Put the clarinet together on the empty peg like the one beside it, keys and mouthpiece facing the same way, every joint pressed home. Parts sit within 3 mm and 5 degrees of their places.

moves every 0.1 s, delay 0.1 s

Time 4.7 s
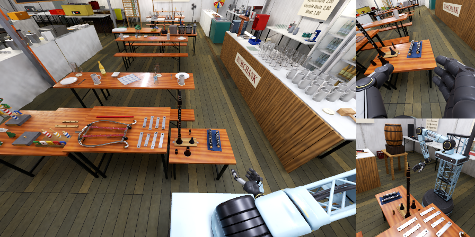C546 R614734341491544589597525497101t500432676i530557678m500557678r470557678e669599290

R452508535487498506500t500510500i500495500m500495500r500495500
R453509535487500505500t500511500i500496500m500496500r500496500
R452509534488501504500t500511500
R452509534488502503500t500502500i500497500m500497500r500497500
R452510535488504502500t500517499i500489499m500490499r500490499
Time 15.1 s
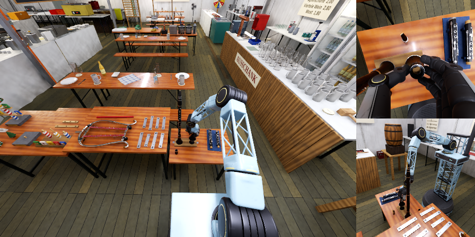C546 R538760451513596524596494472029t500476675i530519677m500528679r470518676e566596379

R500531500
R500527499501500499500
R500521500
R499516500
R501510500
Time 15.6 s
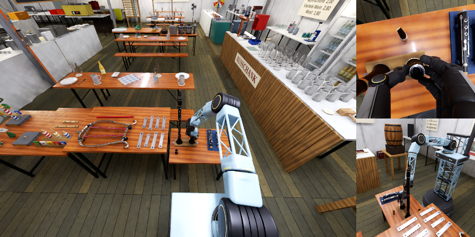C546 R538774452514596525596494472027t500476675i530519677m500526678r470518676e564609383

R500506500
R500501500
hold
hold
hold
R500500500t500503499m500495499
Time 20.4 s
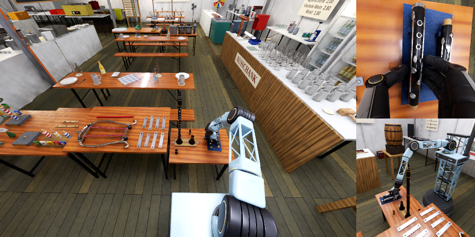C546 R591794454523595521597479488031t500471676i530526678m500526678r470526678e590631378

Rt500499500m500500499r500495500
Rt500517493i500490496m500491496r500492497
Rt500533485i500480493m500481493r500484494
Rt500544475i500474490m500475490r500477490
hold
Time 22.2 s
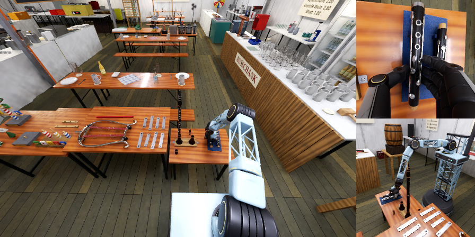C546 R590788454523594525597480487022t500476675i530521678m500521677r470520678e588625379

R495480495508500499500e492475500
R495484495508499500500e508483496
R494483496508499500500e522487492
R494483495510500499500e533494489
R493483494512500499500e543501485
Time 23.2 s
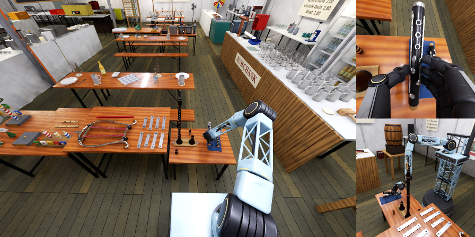C546 R583770450525577558597482482022t500476675i530521678m500521677r470520678e607615371

R480474490527498499500e527530487
R477473491530498498500e519541491
R475473492531498498500
R473473494531498498500
R471476496531498498500
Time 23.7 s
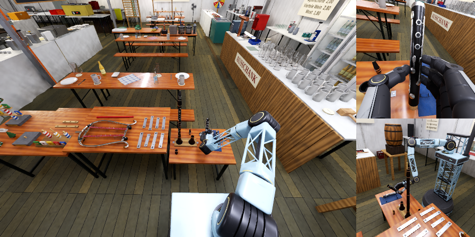C546 R571753447524537590597490478022t500476675i530521678m500521677r470520678e617629366

R470479498531498497500
R467484499528498497500
R466490500525498498500
R468495501520499498500
R472499501516499498500
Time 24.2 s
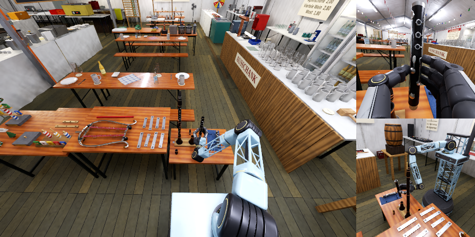C546 R555743446521490597598498479022t500476675i530521678m500521677r470520678e606651370

R479501501511500499500
R485503501506500499500
R492502501
R497500500501499500500
hold
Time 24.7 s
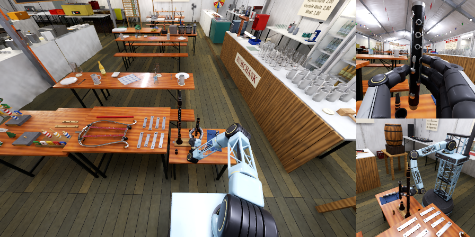C546 R546743447521477595598499479022t500476675i530521678m500521677r470520678e595662372

R501500500500500500500
Rm500477492r500477490
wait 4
R500500500
hold
hold
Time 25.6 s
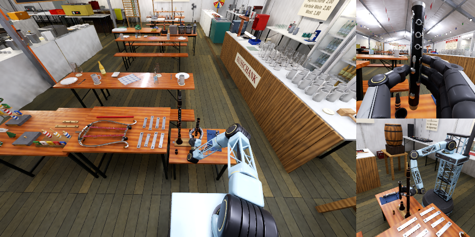C546 R546744447520477595598499479022t500476675i530521678m500521678r470520678e595662372

hold
R497500500500499500500
R493501501500498501500
R487503502499496501500
R484505503499496501500
R486506502499496501500
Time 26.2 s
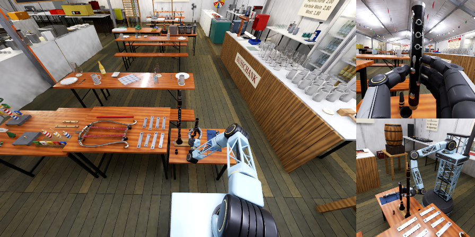C546 R543745447517478596599500483022t500476675i530521678m500521678r470520678e594662372

R489507501499497500500
R495507501
R498507500500499500500
R500505500
R501503500
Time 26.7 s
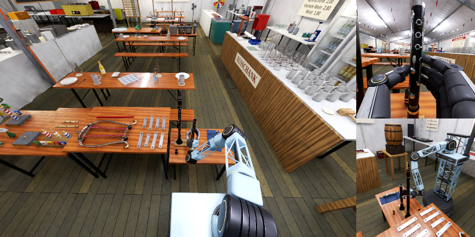C546 R539749448513479597599500486022t500476675i530521678m500521678r470520678e591665373

hold
hold
hold
R500500500
R500502500
R500504500
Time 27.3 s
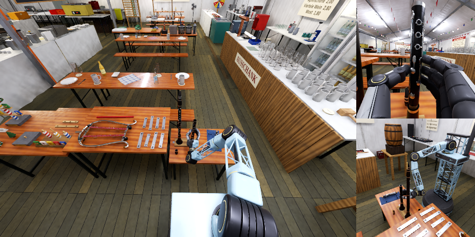C546 R539750448513479597599500486022t500476675i530521678m500521678r470520678e590666372

R499505500
R499506500
R500506500
R500505500
R500507499
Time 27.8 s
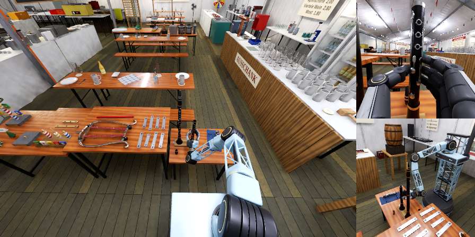C546 R539752449513478597599500486022t500476675i530521678m500521678r470520678e589668372

R500509499
R500512499
R500514499m500476490
R500515500
R500500500499500500500
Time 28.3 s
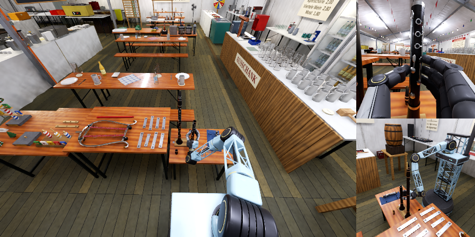C545 R539753449513477596599501487022t500476675i530521678m500521678r470520678e589670373

hold
R500499500499501500500
R500500499
hold
hold
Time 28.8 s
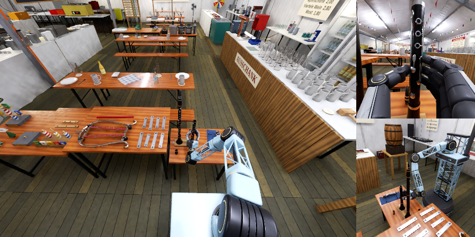C546 R539753448514477596599501486022t500476675i530521678m500521678r470520678e589669372

R501500499498500500500t500522491i500487496m500487496r500488496
R501499499t500501500i500499500m500499500r500499500
Rt500499500i500501500m500501500r500501500
R500499500
Rt500501500i500501500m500501500r500501500
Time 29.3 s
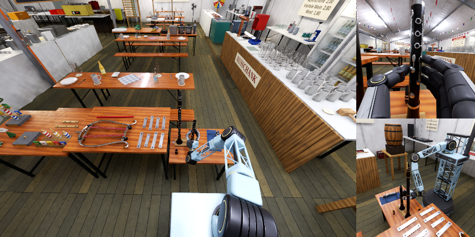C546 R539753448514479597599501486026t500473675i530522678m500523678r470522678e589668372

Rt500500499i500501500
Rt500496500i500505500m500505500r500505500
Rt500490500i500511500m500511500r500512500
R500501497t500488501
R499502492500501500500t500491501i500506500m500506500r500507500
R498503486499502500500t500498501
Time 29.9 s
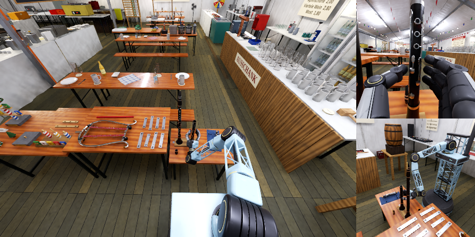C546 R539753448514479597599501486043t500466675i530532678m500532678r470532678e590668372

R499503482497504501500t500501500
R503504480494506501500
R508505480492509502500t500502500m500499500r500499500
R514505482489512502500
R520505487486515502500t500501500
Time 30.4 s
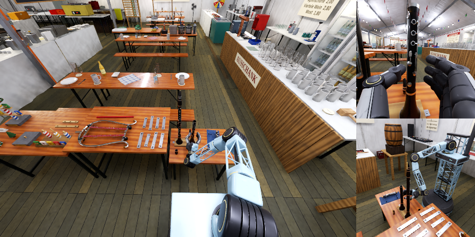C546 R540755439523487597597501477047t500464676i530533678m500534678r470534679e592669371

R529504494483518501500
R535504499480519501500
R540503503477517500500
R543503507475515500500
R545505511474512500500
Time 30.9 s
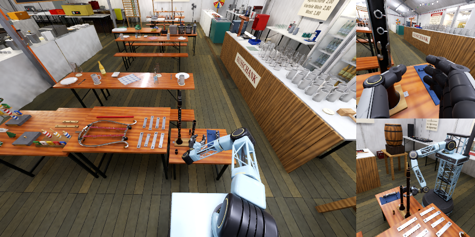C546 R556758436550517585587490451045t500464676i530533678m500533678r470533678e604665367

R546506514473508501500
R547506516473503503500e535468487
R547505517473499505500e537465484
R547506518473496509500e537463482
R545507518474493512500e537463479
